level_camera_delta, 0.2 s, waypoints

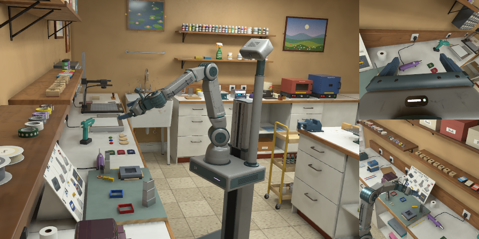R -279 383 1763, -82 39 43, 26 -42 87, 110. Camera 737, 1 23 97, 100 -4 0

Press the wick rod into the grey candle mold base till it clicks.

R475533462499492480500
